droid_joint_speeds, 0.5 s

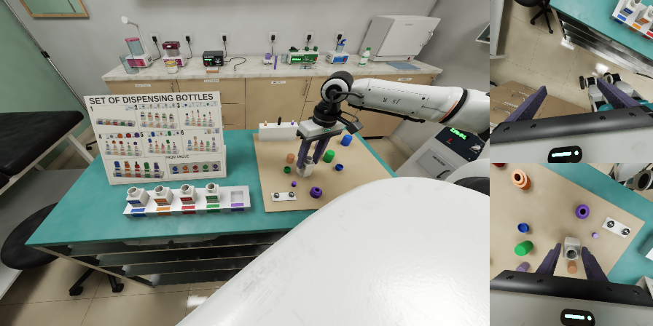R joints 86 95 -88 115 -91 88 36, 333 -466 70, 0 0 -100, 28 96 0, 52. L joints 122 71 -91 121 115 -109 54, 330 310 250, 0 0 -100, 0 -100 0, 128. Torso joints 376. Base. Head -36 46. Camera 135 -47 486, 56 -41 -72, -59 -81 0

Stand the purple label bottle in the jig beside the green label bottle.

[-0.02, 0.00, -0.02, 0.00, -0.02, -0.04, 0.00, 0.72, 0.00, 0.00, 0.00, 0.00, 0.00, 0.00, 0.00, 0.00, 0.000, 0.000, 0.000, 0.000, 0.00, 0.00]
